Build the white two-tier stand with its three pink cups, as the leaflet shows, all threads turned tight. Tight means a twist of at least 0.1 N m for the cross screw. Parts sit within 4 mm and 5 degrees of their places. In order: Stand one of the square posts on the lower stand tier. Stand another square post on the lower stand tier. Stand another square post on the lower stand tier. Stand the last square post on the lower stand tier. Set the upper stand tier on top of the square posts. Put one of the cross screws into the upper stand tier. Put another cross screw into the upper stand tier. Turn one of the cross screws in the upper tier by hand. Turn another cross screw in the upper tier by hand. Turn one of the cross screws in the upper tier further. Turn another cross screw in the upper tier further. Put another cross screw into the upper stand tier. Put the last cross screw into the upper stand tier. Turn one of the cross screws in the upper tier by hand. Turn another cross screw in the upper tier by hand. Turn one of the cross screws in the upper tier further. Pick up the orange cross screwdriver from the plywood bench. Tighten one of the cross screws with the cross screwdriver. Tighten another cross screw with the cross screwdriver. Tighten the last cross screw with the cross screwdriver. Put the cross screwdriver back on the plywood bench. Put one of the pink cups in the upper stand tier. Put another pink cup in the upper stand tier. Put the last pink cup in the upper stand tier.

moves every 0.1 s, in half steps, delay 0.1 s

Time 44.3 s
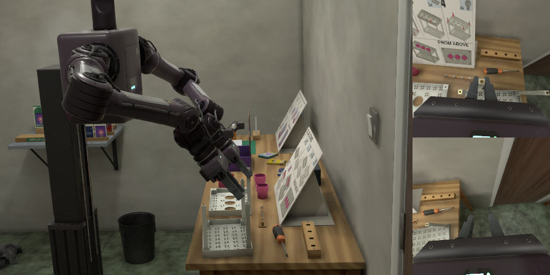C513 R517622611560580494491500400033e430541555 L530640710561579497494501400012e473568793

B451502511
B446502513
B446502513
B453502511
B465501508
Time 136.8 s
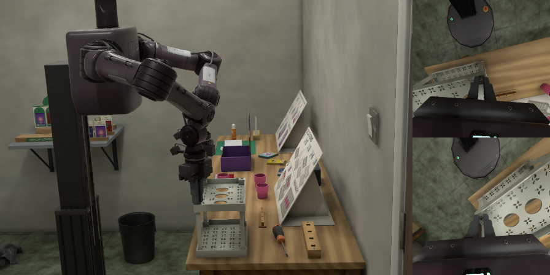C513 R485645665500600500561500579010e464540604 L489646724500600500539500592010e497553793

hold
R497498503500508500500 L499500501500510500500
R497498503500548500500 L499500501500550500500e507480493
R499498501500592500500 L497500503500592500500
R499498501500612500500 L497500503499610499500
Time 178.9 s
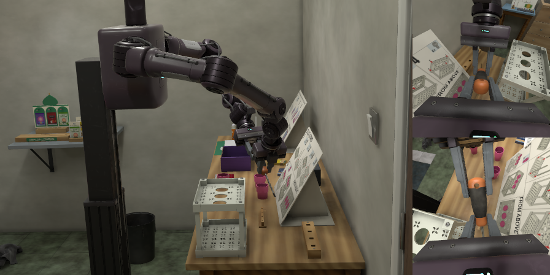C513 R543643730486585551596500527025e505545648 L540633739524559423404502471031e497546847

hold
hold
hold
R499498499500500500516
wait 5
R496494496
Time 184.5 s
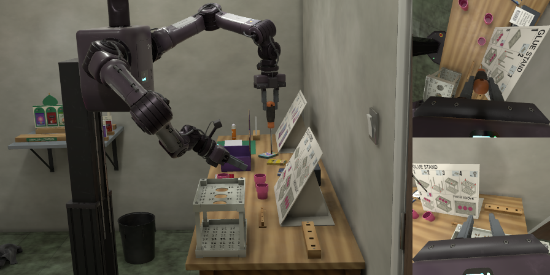C513 R521629699583553515518500402035e451564614 L552595765499600500598501518031e499508815

B451470442
B456473447
B464478457
B474483469
B486490482
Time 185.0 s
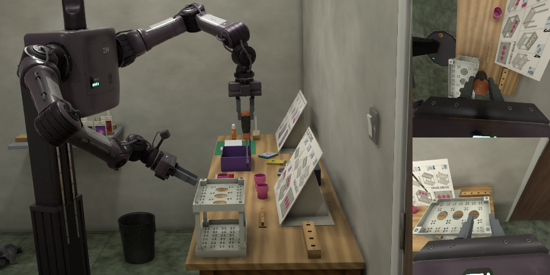C513 R483629667585553498497500400035e398564600 L527595726500600500600500497031e486508785

hold
hold
hold
hold
hold
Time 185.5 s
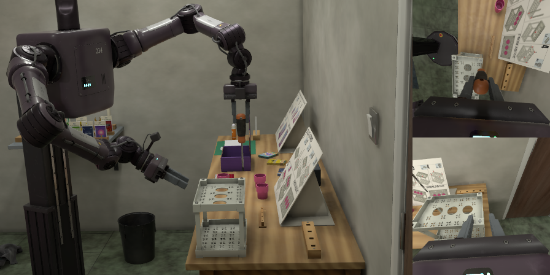C513 R478630664585553495494500400035e390564599 L524596721499600500600501494031e484508781

hold
hold
hold
hold
hold
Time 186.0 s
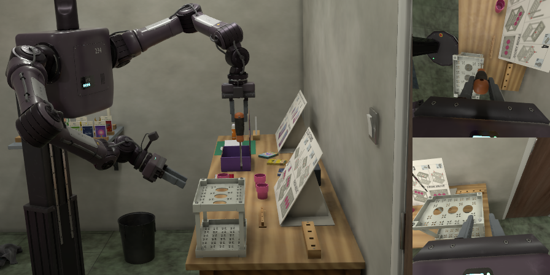C513 R477629664585553495494500400035e390564598 L523595721500600500600500494031e484508781

R496512504
R491528505
R491554508
R491578508
R493592507
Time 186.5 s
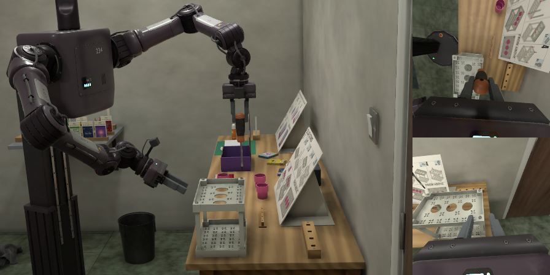C513 R477636665585553495494500400035e392568601 L523595721499600500600501494031e484508781

R496596504
R496594504500502500500
R494584503e511538539
R494562503
R496538501
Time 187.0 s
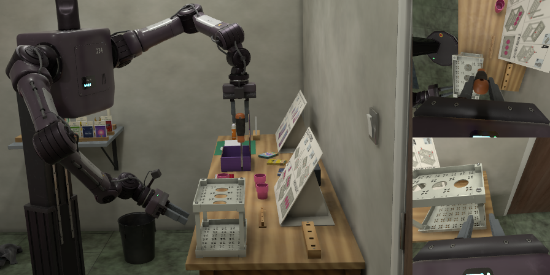C513 R476662666585553494493500400035e395580611 L523595721499600500600501494031e484508781

R496518498
hold
hold
hold
R508500500
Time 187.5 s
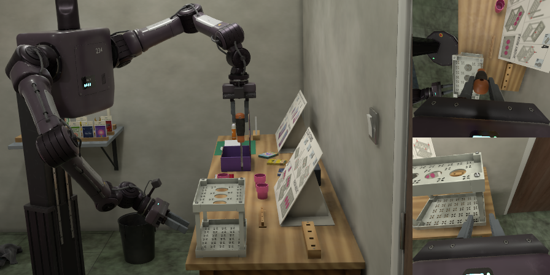C513 R476667666585553494493500400035e395582614 L523595721499600500600501494031e484508781

R521504500
R534508496500502500500
R540510496
R536508497
R526504498
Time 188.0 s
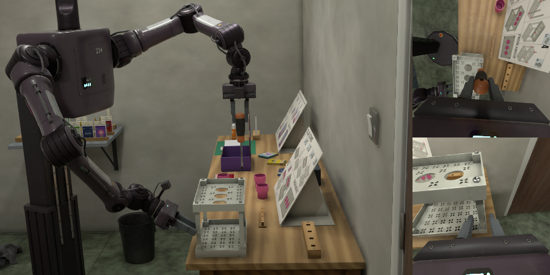C513 R483669666585553493492500400035e397583616 L523595721499600500600501494031e484508781

R511502498
hold
hold
R497498500500500500464
R497498500
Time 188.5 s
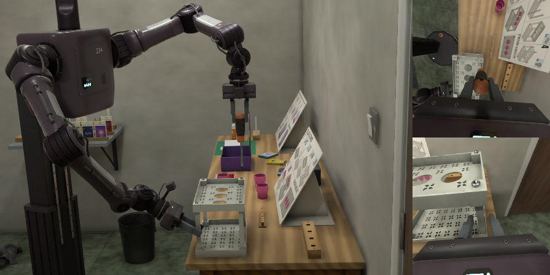C513 R487670665585553493492500400035e399584618 L523595721499600500600501494031e484508781

hold
hold
hold
hold
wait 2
L496506504
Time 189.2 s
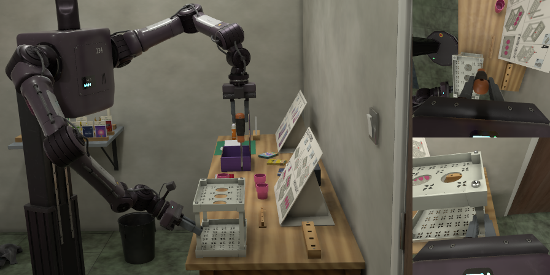C513 R487670665584553493492500400012e399584618 L523595721499600500600501494031e484508781

L494516508
L492524510503500500500
L494524508
L496520501
L496516498
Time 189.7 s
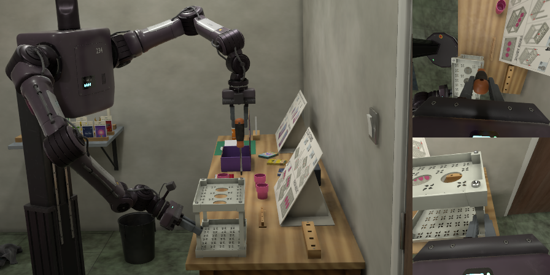C513 R487670665584553493492500400012e399584618 L523601723499600501600501494031e485510782

L496514498
L497510500
L497508500
hold
hold
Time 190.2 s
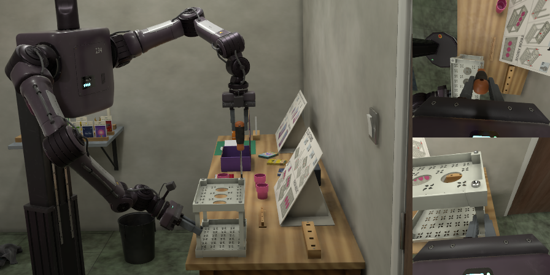C513 R487670665584553493492500400012e399584618 L523603722499600501600501494031e485511781

L496506501500510500500
L496504501500520500500
L497504503500524500500
L499504501500522500500
L497504500500522500500
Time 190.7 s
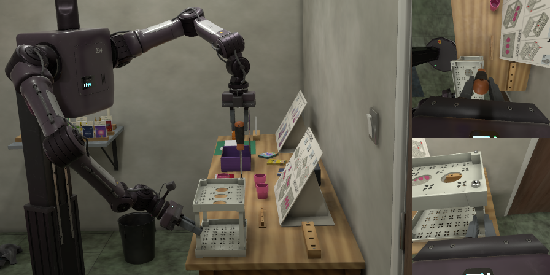C513 R487670665584553493492500400012e399584618 L523603722499600501598501480031e485511781

L497504500500524500500
L496504501500524500500
L496504501500524500500
L497504500500526500500e499492490
L497504500500528500500
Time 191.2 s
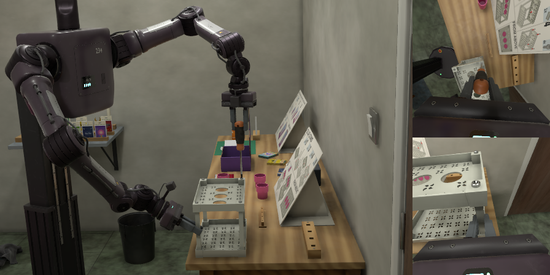C513 R487670665584553493492500400012e399584618 L523603722500600501591501460031e485510781

L497504500500530500500
L497504500500534500500
L497504500500536500500
L497502500500536500500
L497502500500536500500
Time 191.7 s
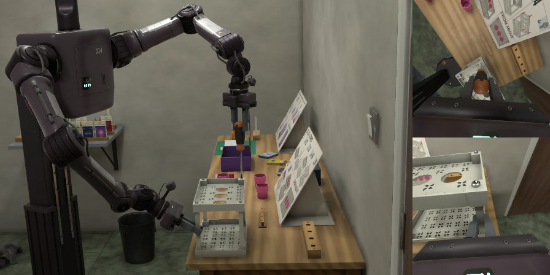C513 R487670665584553493492500400012e399584618 L523603722500600501575501434031e484508780

L497502500501536499500
L497502500501538499500
L497502500500538500500
L497502500500536500500e504508499
L497502500500538500500
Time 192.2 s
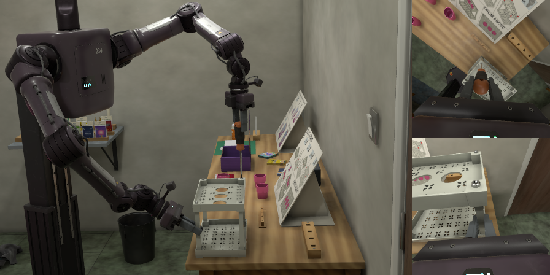C513 R487670665584553493492500400012e399584618 L523603722500600501549501413031e484507779

L497502500500538500500
L497502500500538500500
L497502500500538500500
L497502500499538499500
L496502498500538497500e504512499
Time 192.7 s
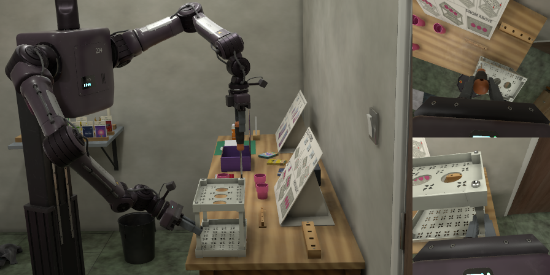C513 R487670665584553493492500400012e399584618 L524603722500600501517501402031e484507780

L496502498501538499500
L497502500500538500500
L497502500500538500500
L497502500500538500500
L497502500500538500500
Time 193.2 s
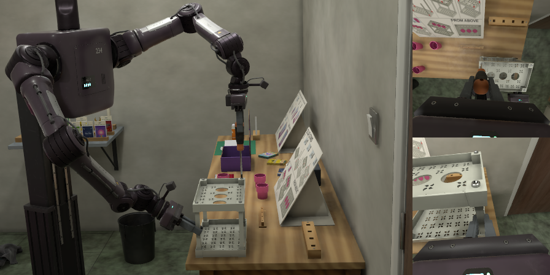C513 R487670665584553493492500400012e399584618 L524603722501600501484501401031e484508780

L496502498500538500500
L496502498500540500500e504510499
L496502498500540500500
L496502501500538500500
L496502501500538500500
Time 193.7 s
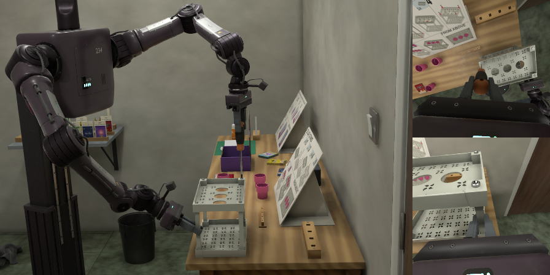C513 R487670665584553493492500400012e399584618 L524603722501600501455501411031e484508780

L494502500500540500500
L496502498500540500500e503506494
L496502498500536500500
L497502500500524500500e504510499
L496502501
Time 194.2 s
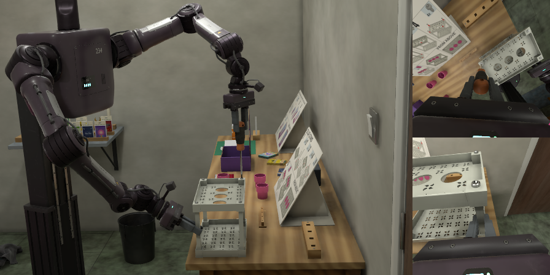C513 R487670665584553493492500400012e399584618 L523603721501600500429501430031e484508780

hold
hold
L497500500501492499500
L497498500501482499500
L496494501500486500500
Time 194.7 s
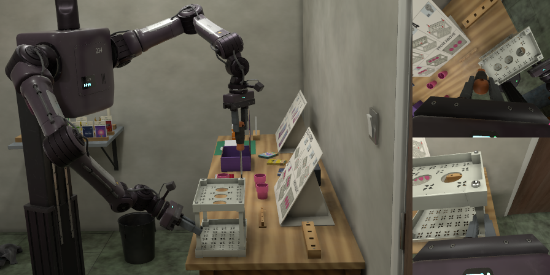C513 R487670665584553493492500400012e399584618 L523603721501600500429501429031e484509781

L496486501
L497476500
L493470498501496499500
L480470499500476500500
L464474503500450500500
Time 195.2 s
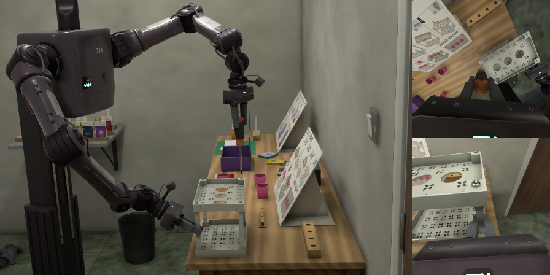C513 R487670665584553493492500400012e399584618 L523599722501600500434501425031e484507782

L450484505500428500500
L440492506500412500500e494498517
L436498507499406501500e491492514
L436498504500404500500e492496515
L436498504501404501500e494494508
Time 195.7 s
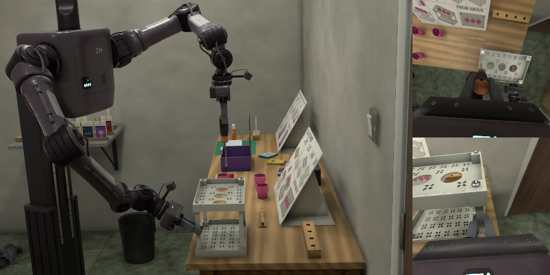C513 R487670665584553493492500400012e399584618 L510596723501600500496501400031e481507789

L436498504501404501500e494494511
L436498504500404500500e495502513
L439498504500406500500e492492510
L450498505500422500500e493488504
L462498503500444500500e499496501
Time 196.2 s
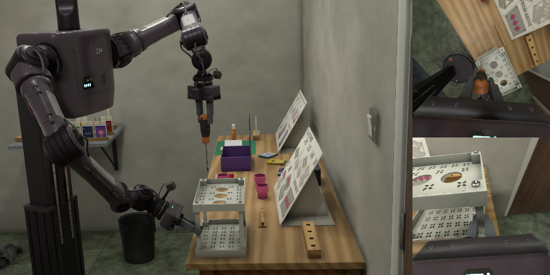C513 R487670665584553493492500400012e399584618 L493596725500600502581501441031e479506793

L479498500501470501500
L492498500
hold
hold
L497508503497492500500
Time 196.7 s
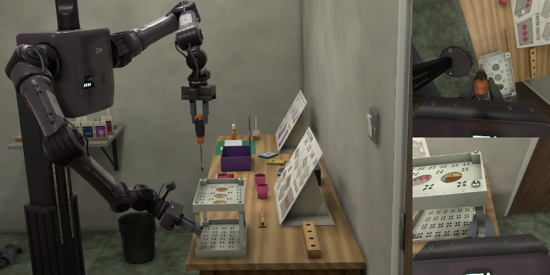C513 R487670665584553493492500400012e399584618 L489595725500600502591501458031e479505793

L497516506497482500500
L497520506499480499500
L499520501499482499500
L497518500500490500500
L497514497500496500500
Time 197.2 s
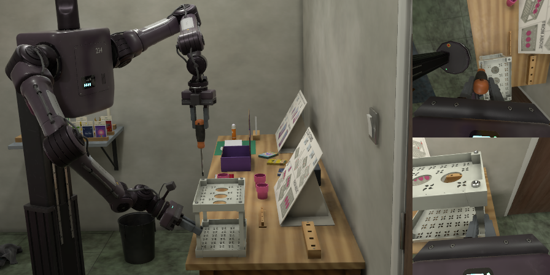C513 R487670665584553493492500400012e399584618 L489601726500600500596500471031e479508795

L497512497
L496510498500502500500
L496506498499510499500
L497504500499518499500
L500504500500522500500
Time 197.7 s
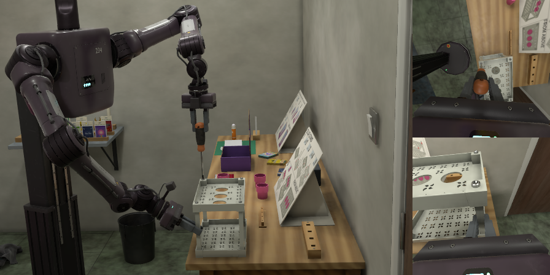C513 R487670665584553493492500400012e399584618 L489603725500600501595500469031e480509794

L500504500500524500500
L497502500499524499500e499494496
L497502500499524499500
L497502500499524499500
L497502500499524499500
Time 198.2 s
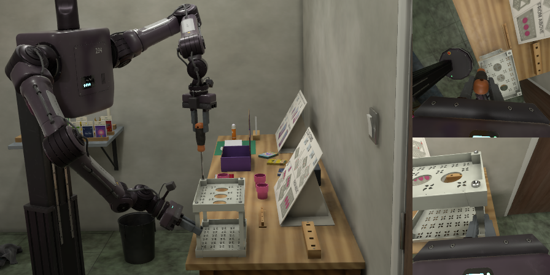C513 R487670665584553493492500400012e399584618 L489603725500600501585501448031e480508793

L497502500499524499500
L499502499500528500500
L499502499500534500500
L497502500499538499500
L497502500499538499500
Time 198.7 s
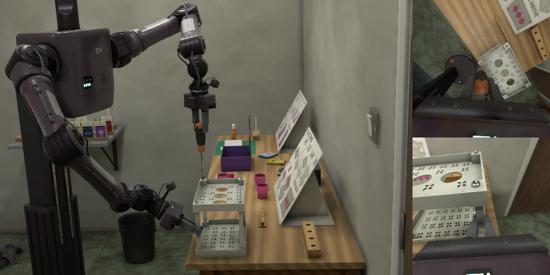C513 R487670665584553493492500400012e399584618 L490603725500600501569501427031e480508793

L497502500499538499500e499492490
L499502499499540499500
L499502499499540499500
L497502497499540499500
L496502498499538499500
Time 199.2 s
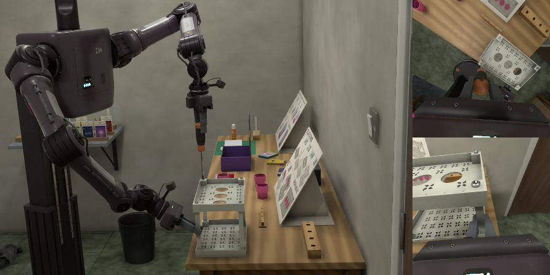C513 R487670665584553493492500400012e399584618 L490603725500600500539500408031e479506793

L497502500499524499500
L497502500499510499500
hold
hold
L497500500500490500500
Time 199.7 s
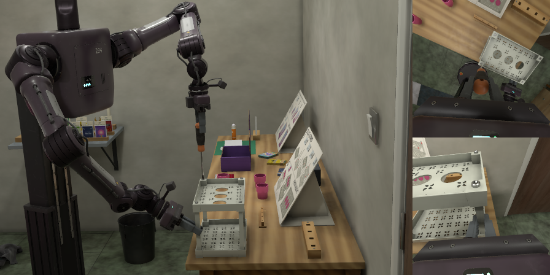C513 R487670665584553493492500400012e399584618 L490603725500600500527500404031e479506793

L497498500500482500500
L497494500500486500500
L497488500
L496478498
L494472497
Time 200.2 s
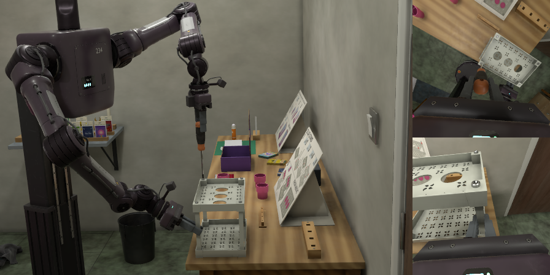C513 R487670665584553493492500400012e399584618 L490602725500600500535500406031e479506793

L495470486500496500500
L494474467500490500500e504478466
L494484440501484499500
L491492419500480500500
L489496405500476500500
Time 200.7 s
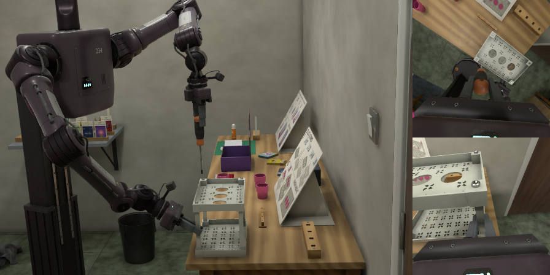C513 R487670665584553493492500400012e399584618 L489596715500600501544501410031e480502787

L489498402499474499500
L489498402499474499500e511498403
L489496405500476500500e504500404
L487496403500476500500e499506404
L487498403499474499500e493510406
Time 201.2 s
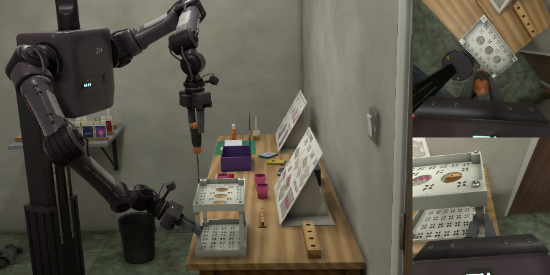C513 R487670665584553493492500400012e399584618 L487595689500600501564501423031e484501761

L490498406497476500500e488512410
L492498418499478501500
L493496442499484499500
L493498466499490499500
L496498487
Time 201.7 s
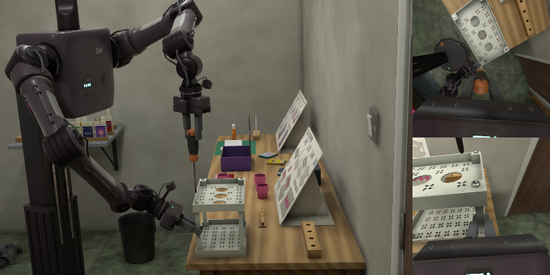C513 R487670665584553493492500400012e399584618 L485595667500600501578500437031e480504739

hold
L500498503
hold
hold
L498506504501510499500
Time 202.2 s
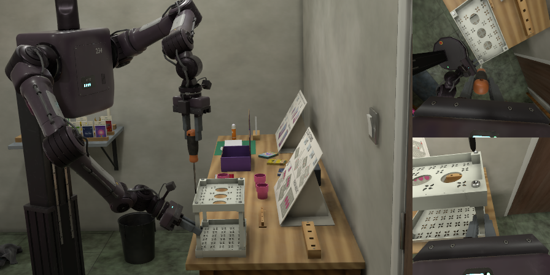C513 R487670665584553493492500400012e399584618 L485595666500600500578500438031e480504737

L500514506501522499500
L501520504500528500500
L501522504500528500500
L499520501500518500500
L496518501
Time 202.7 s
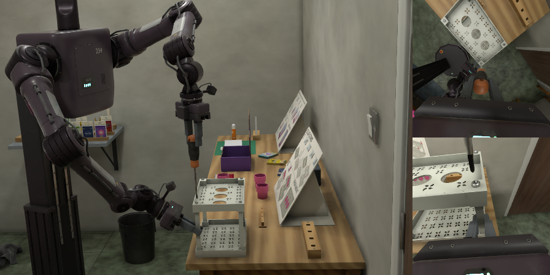C513 R487670665584553493492500400012e399584618 L485600666500600501564501423031e480505736

L496514501500502500500
L497512503500502500500
L499506501500510500500
L500506503500518497500
L500506503499522499500
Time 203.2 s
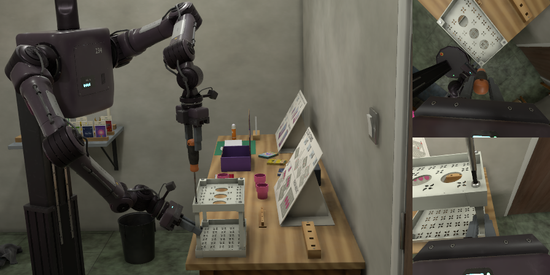C513 R487670665584553493492500400012e399584618 L485603666500600501559501419031e480507735

L500506503500522500500
L500504503500522500500
L500504503499524499500e493492493
L497504503499524499500
L497504503500524497500
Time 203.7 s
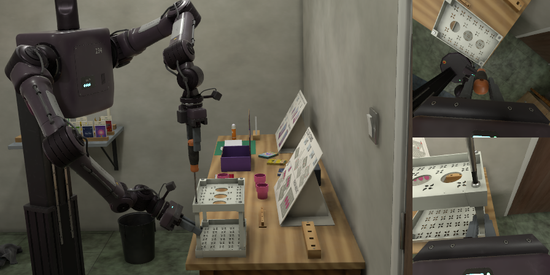C513 R487670665584553493492500400012e399584618 L485603666500600501540501408031e479505735

L499504501501526499500
L500504503500528500500
L500504503500532500500
L500504503499536499500
L498504504499538499500
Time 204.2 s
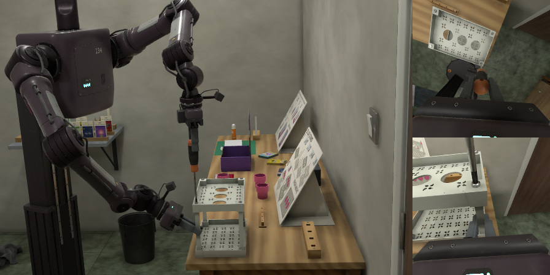C513 R487670665584553493492500400012e399584618 L485603665500600501515501401031e478503734

L498504504500540500500
L499504501500540500500
L499504501500540500500
L497504503500540500500
L497504503499538499500
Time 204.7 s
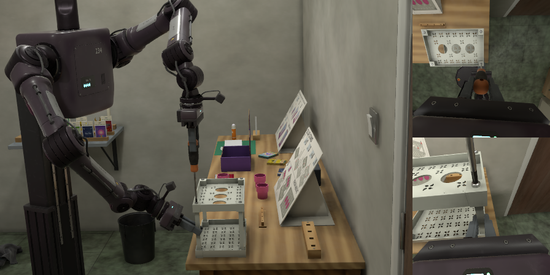C513 R487670665584553493492500400012e399584618 L485603665500600501479501402031e476501733

L497504503499524499500
hold
L498504504500504500500
hold
hold
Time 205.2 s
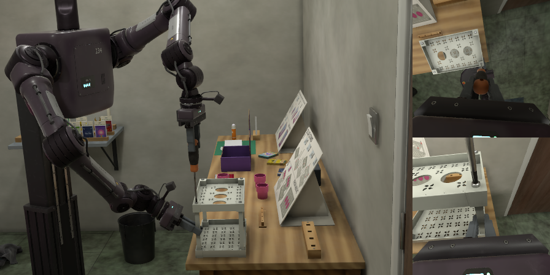C513 R487670665584553493492500400012e399584618 L485603665501600500466501406031e476499733

L497502503500490500500e496500493
L498500504501480499500e497502494
L497496503500484500500
L498488504500494500500
L498476504
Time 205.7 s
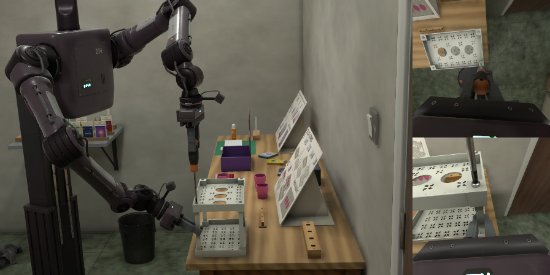C513 R487670665584553493492500400012e399584618 L485603665501600501476501403031e476499733

L501468501500496500500
L517470501500472500500
L538476500500444500500
L557488500500420500500
L568494497499404499500
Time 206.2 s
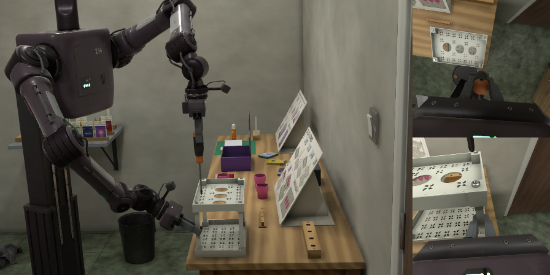C513 R487670665584553493492500400012e399584618 L491596665500600501505501400031e476498734

L571498497499398499500
L571498500500398500500e504536472
L569498499501398499500e497536464
L567498499501402499500e493542457
L554498500500422497500
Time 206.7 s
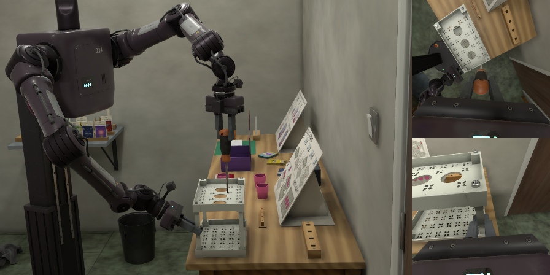C513 R487670665584553493492500400012e399584618 L511596663500600501585501448031e478508730

L537498502499444499500
L518498502499470499500
hold
hold
hold
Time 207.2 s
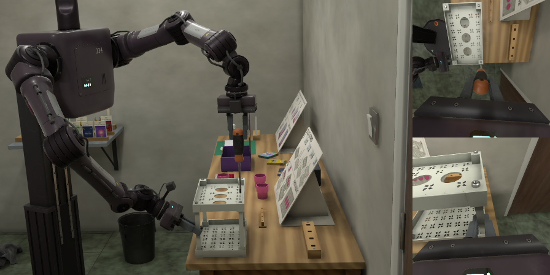C513 R487670665584553493492500400012e399584618 L519596663500600501598500481031e477513724

L496498504500500500500
hold
L497500506500494500500
L497506506500484500500
L495510507500474500500e497506494
L494512508500468500500e499502499
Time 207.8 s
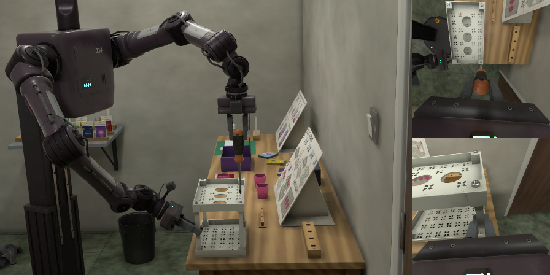C513 R487670665584553493492500400012e399584618 L519597663500600501599500489031e477514724

L494512508500466500500e500506497
L495512507500466500500
L494514505500474500500
L496516501499486501500
L497516500
